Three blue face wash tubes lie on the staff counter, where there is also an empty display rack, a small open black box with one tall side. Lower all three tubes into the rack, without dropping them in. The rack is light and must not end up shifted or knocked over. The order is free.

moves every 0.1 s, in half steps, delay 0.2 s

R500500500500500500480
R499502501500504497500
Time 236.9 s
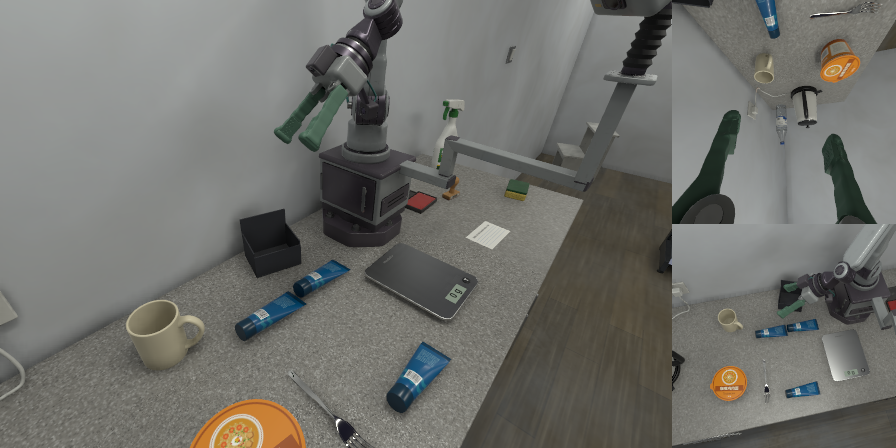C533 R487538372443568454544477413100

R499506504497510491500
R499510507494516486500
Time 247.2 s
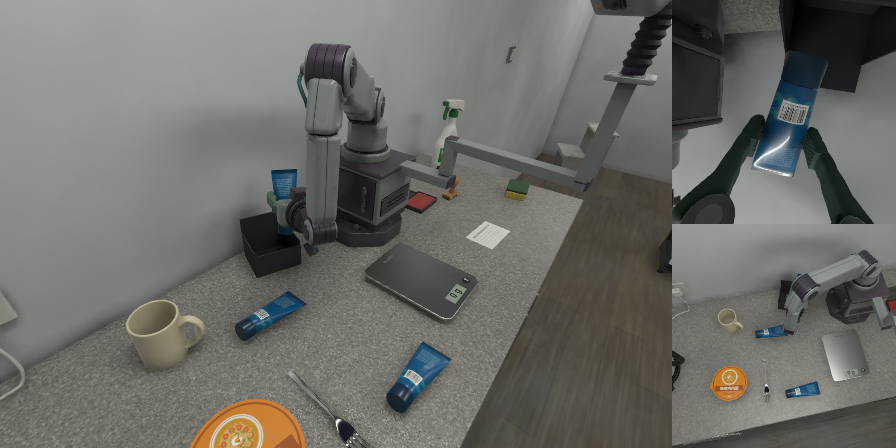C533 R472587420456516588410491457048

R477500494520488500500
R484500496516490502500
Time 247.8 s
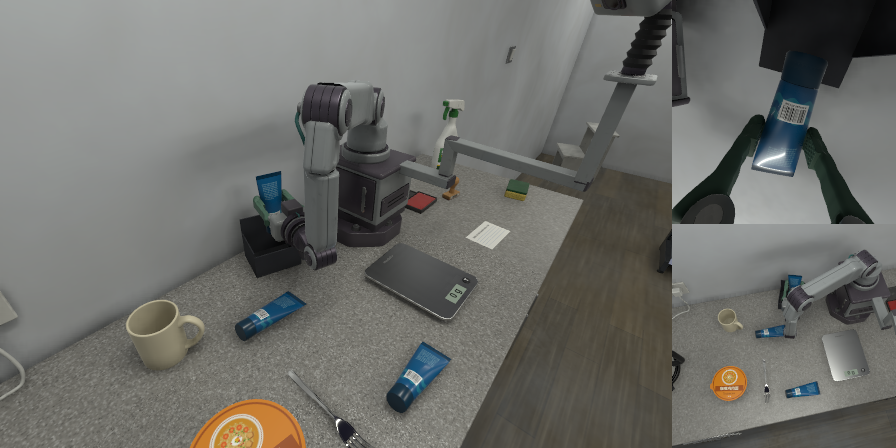C533 R466587418445497583417500445048

hold
R493504507
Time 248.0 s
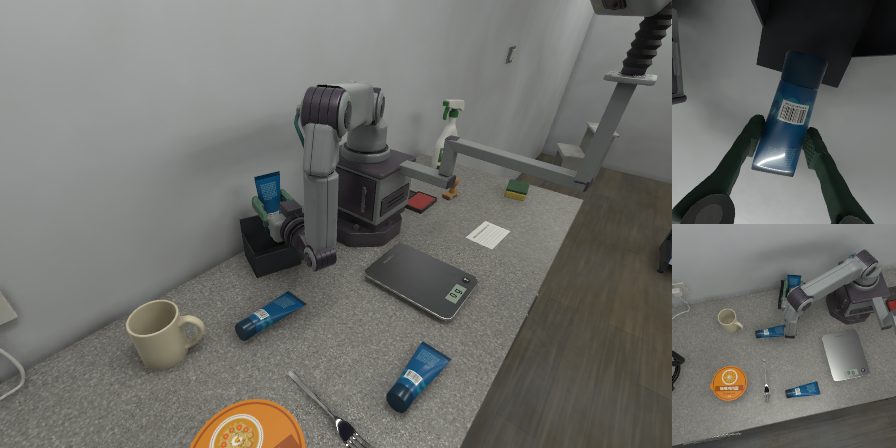C533 R466588418445497583417500445048

R486510514499498501500
R486524514
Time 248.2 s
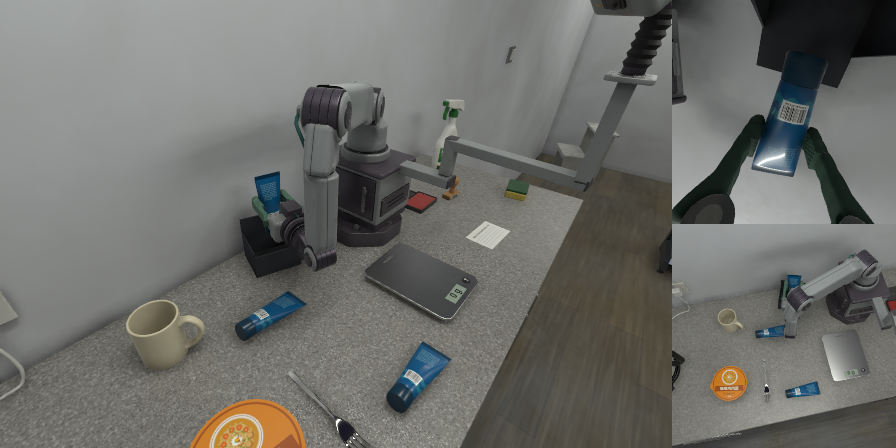C533 R465588419445497583417500445048

R489540511
R493550507
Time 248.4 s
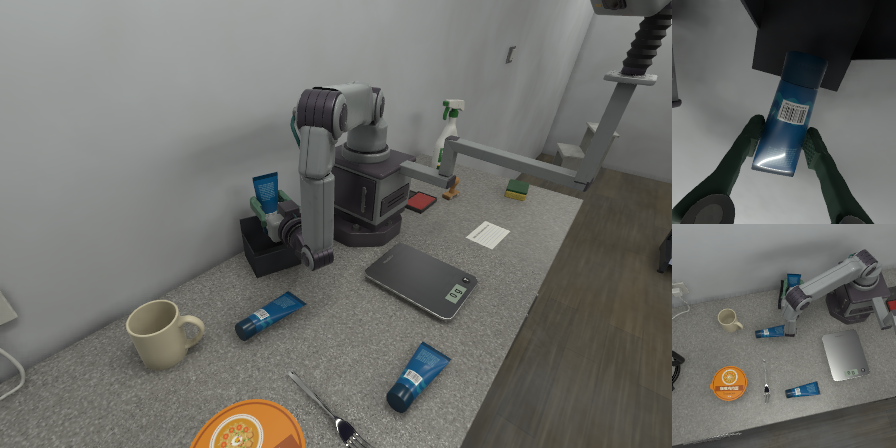C533 R463590420444497583417499444048

R496554504
R499550504
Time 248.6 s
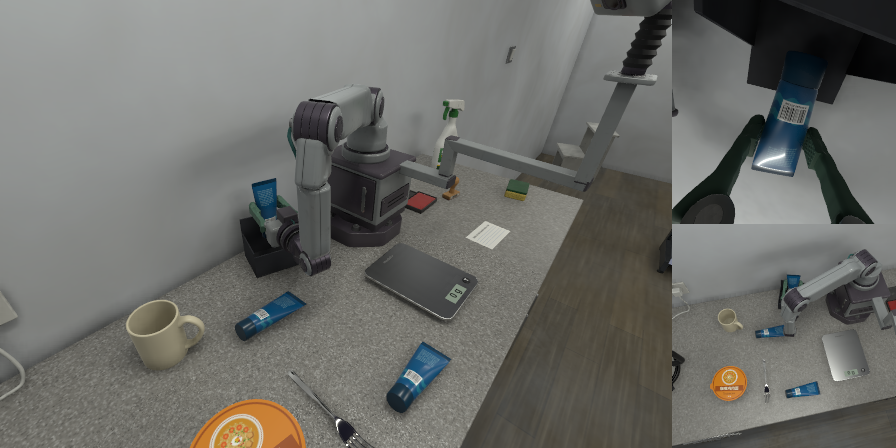C533 R462597421444497583417499444048

R499544504
R499534504
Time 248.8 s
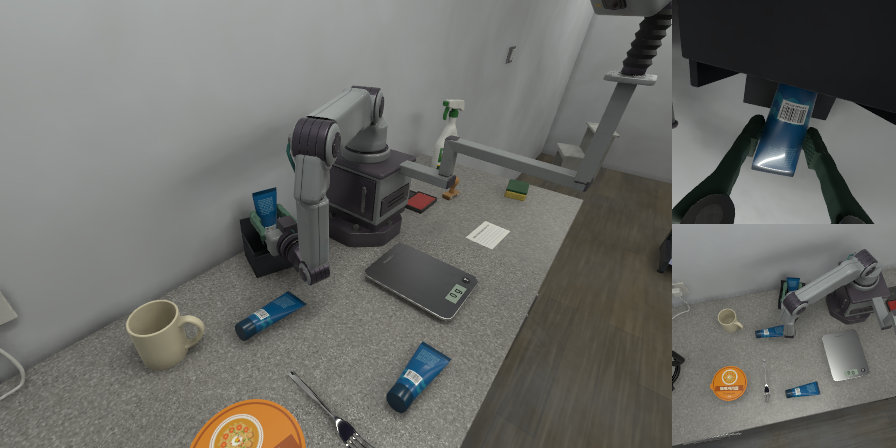C533 R462602422444497583417499444048

R499526501
R499520501
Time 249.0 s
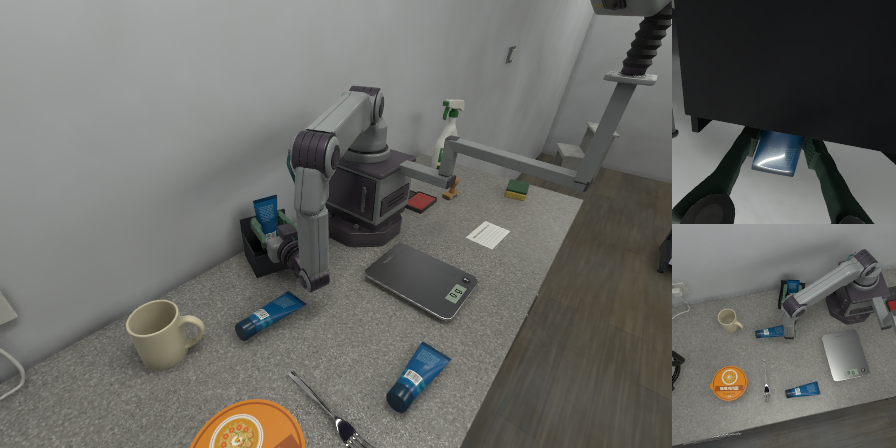C533 R462606422444497583417499444048

R499514501
R500508500
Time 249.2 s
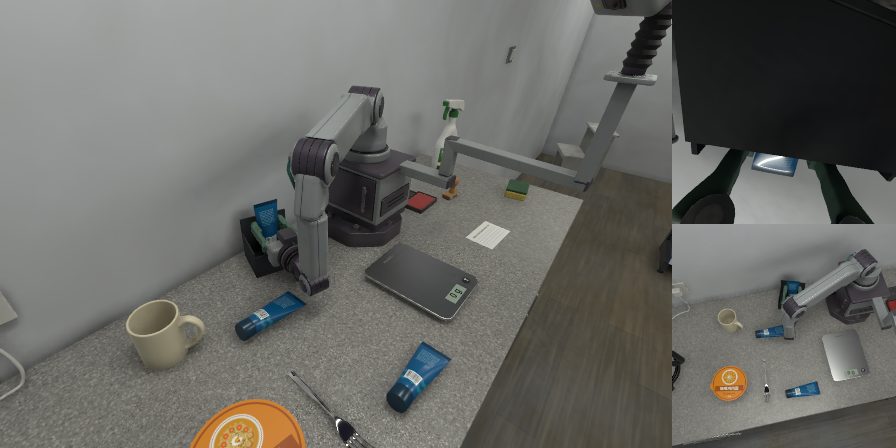C533 R462608422444497583417499444048

R501502499500500500511
hold
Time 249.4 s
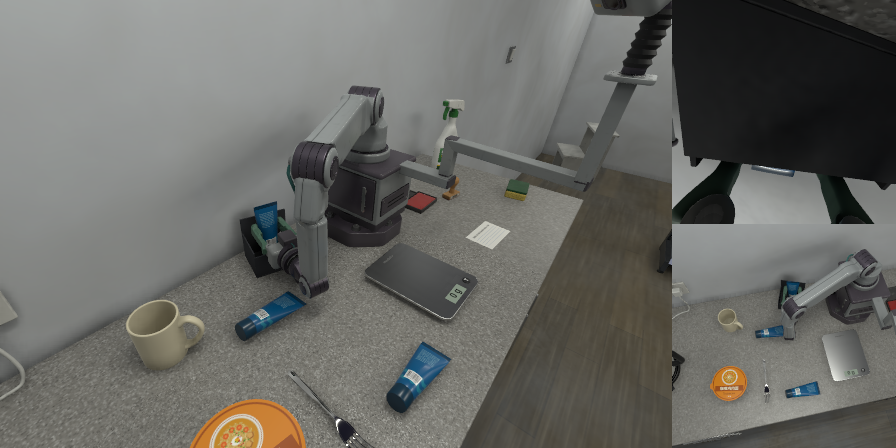C533 R462609422444497583417499444048

R500500500
hold
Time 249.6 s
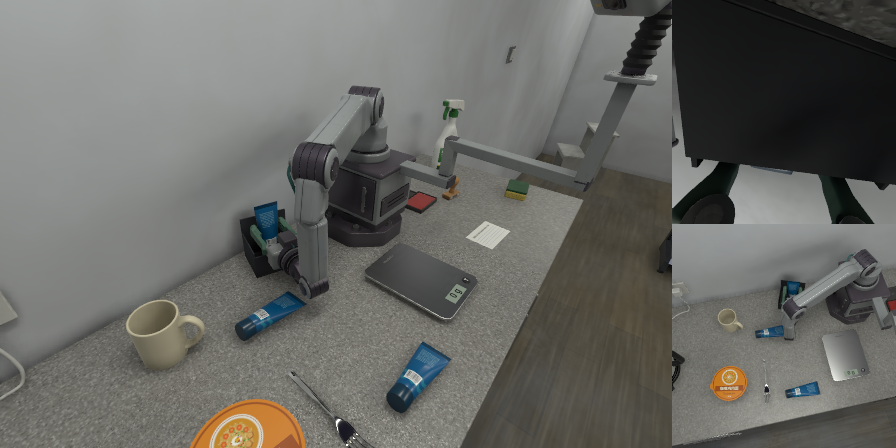C533 R462609422444497583417499444059

hold
hold
R506494492494500497500
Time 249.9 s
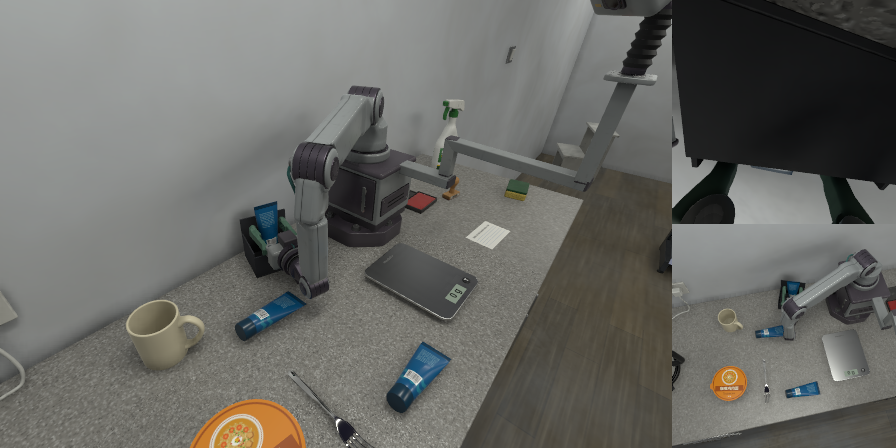C533 R462609422444497583417499444059

R511488483489500494500
R516482476485500490500
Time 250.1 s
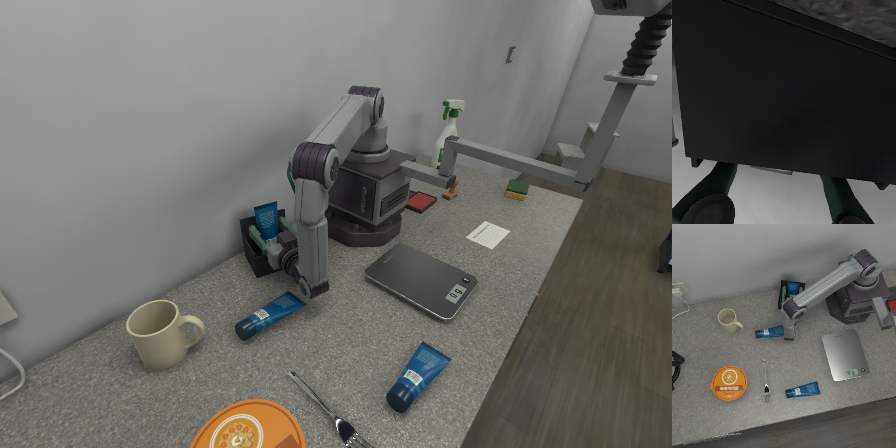C533 R462608421444499583417499444059

R520474469482502487500
R527460459480504491500
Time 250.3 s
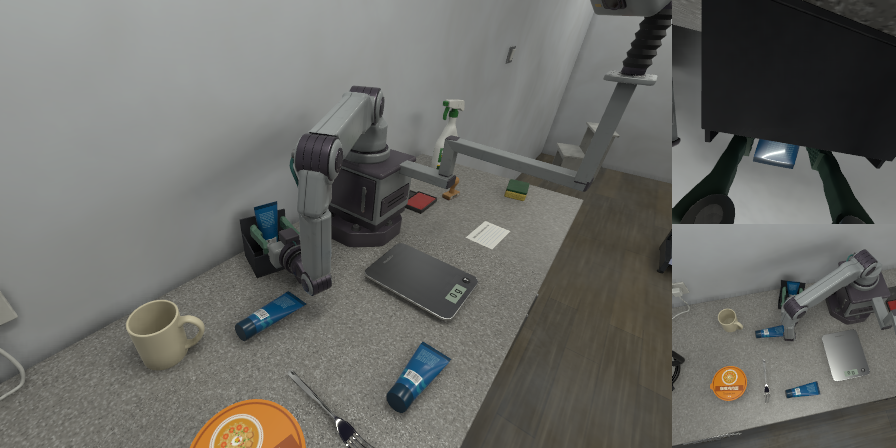C533 R464606419444506583417499444059

R530452454479508496521
R530458459475514497500
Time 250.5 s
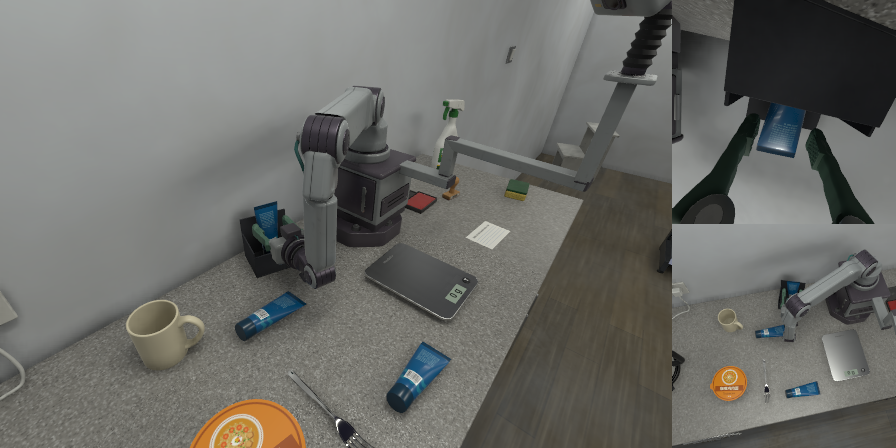C533 R467602415445514582417498445059

R524472468472518497500
R520482475470520498500
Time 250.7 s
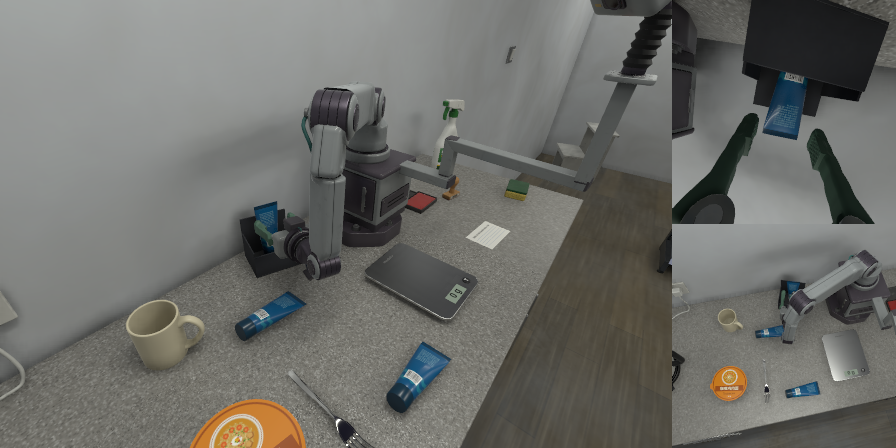C533 R471597409451526583413493451080

R517488478470522498500
R519492479470520498500
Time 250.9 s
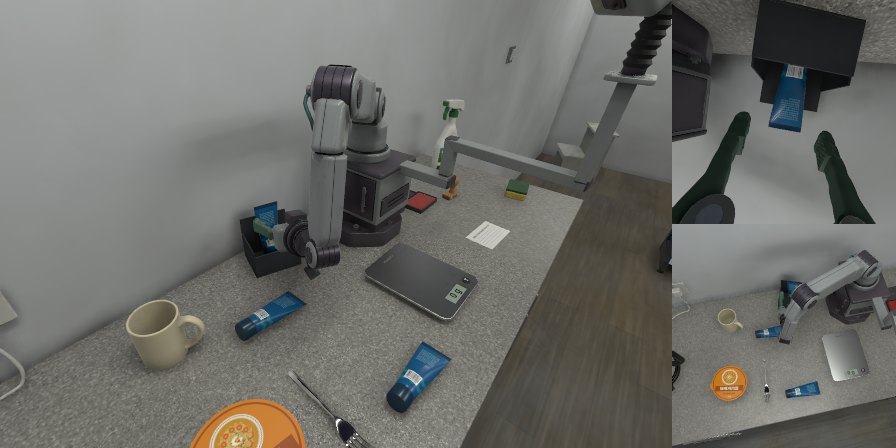C533 R473595407456533583410490457080

R517496480469520497500
R514496480469520497500
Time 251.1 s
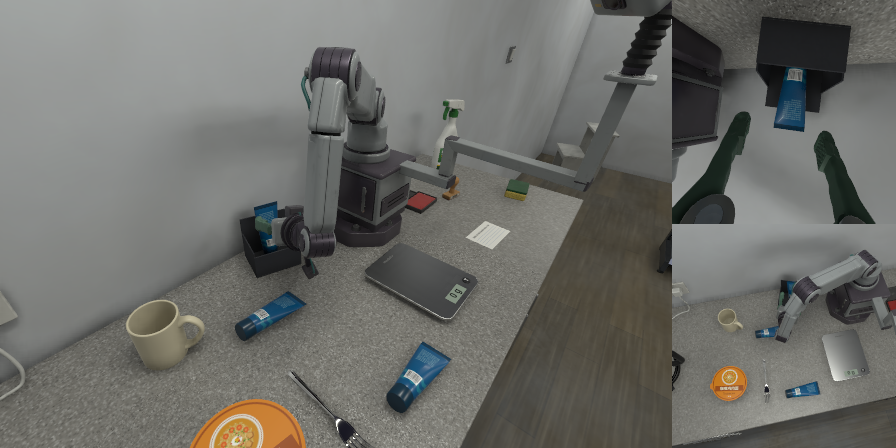C533 R475594405463543582407486465080

R514498480469520497500
R513500482469518497500
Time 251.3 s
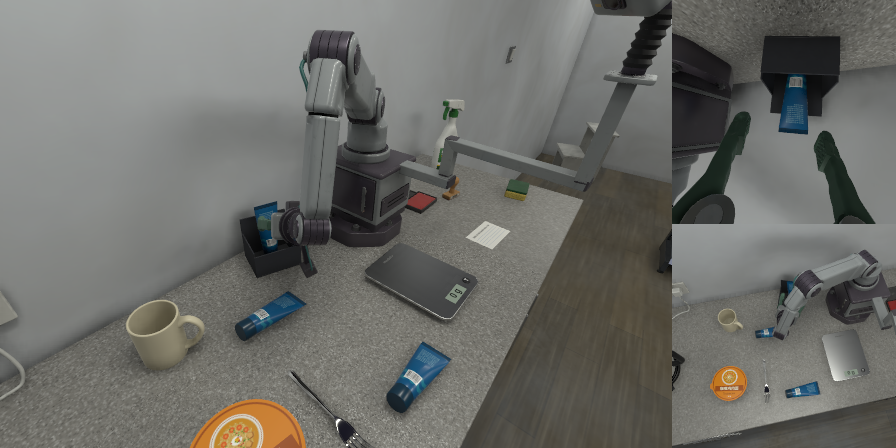C533 R476594403470553579405484474080

R511502483468518495500
R510504482468518495500
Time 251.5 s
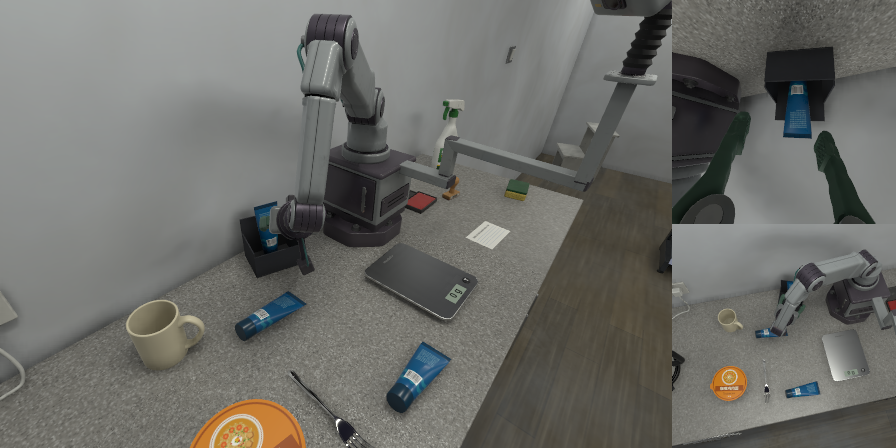C533 R478594401476563574403482483080

R510504479468518495500
R509504480468518495500
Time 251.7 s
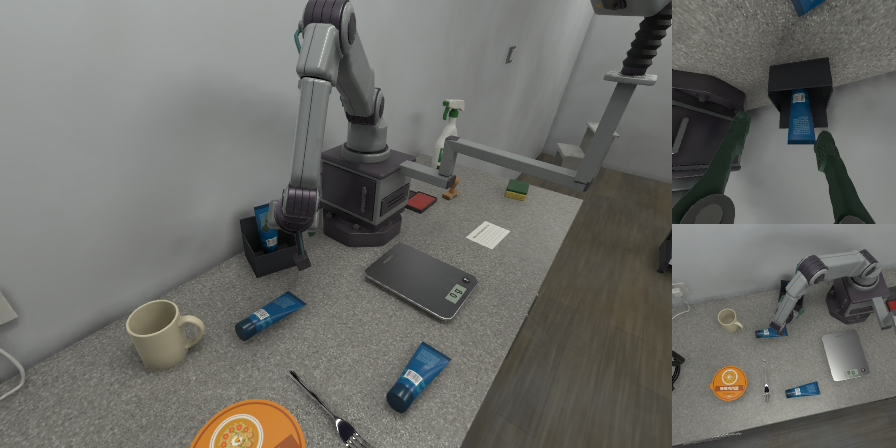C533 R479594399482572567402483492080

R509504480469518497500
R507506479467516498500
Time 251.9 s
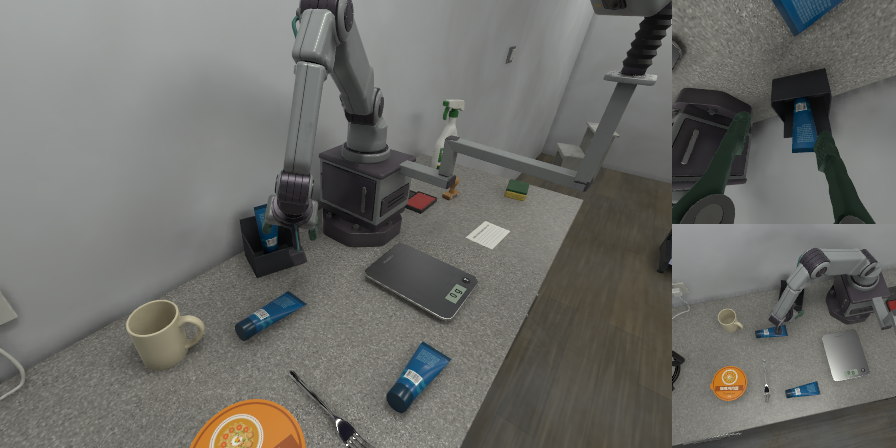C533 R480595397487580558401484501080

R506506477466514497500
R504506479466514497500
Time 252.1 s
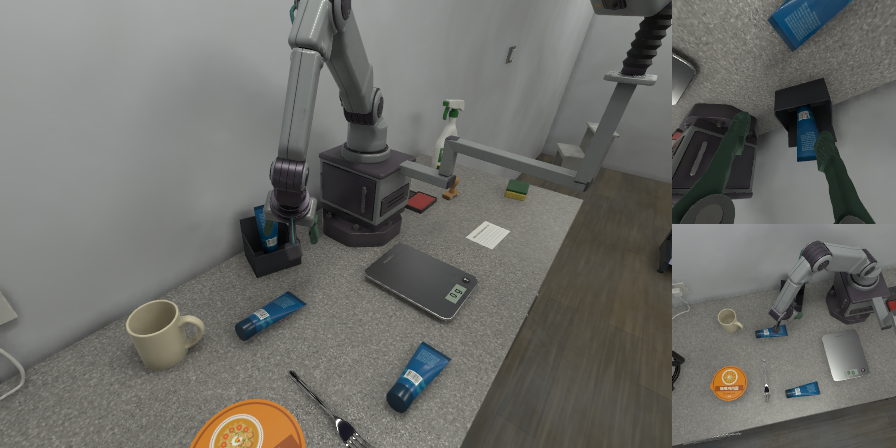C533 R481596394491587549401485509080

R504506479466516500500
R503506477466516500500
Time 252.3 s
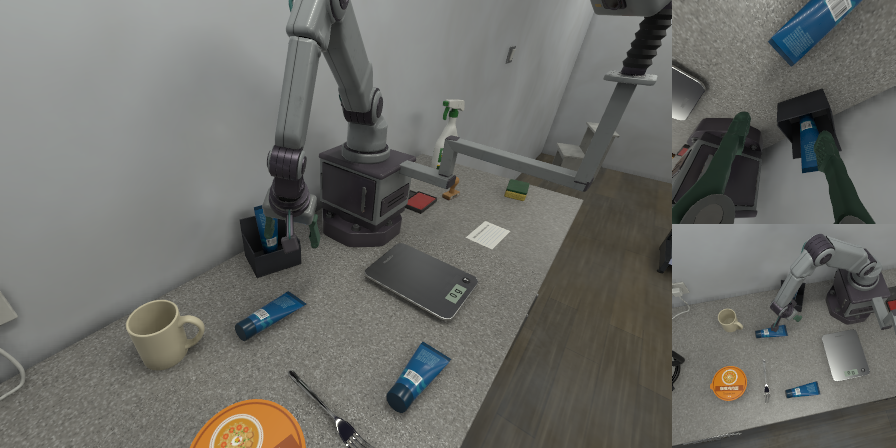C533 R482596392495593538402488516080

R502506479465514501500
R499506479466512502500
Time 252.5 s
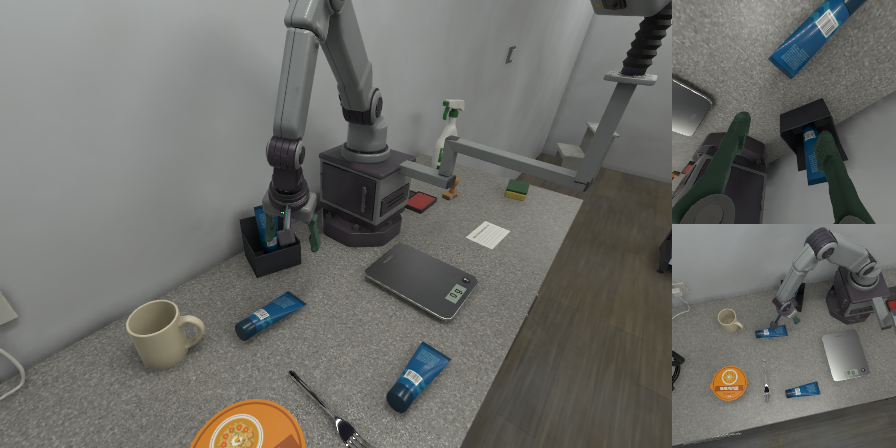C533 R482597390497597525403491523080

R496506479466514505500
R496506479466514505500
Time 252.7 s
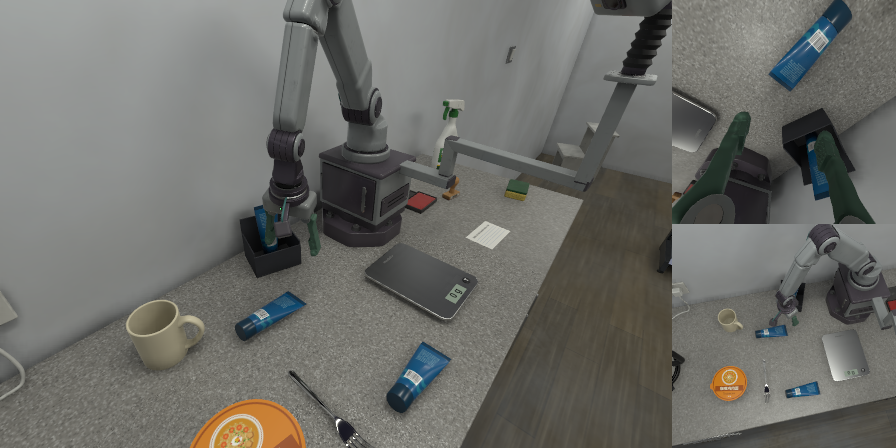C533 R482598387497599513404494529080

R495506480466512505500
R492508480466512508500
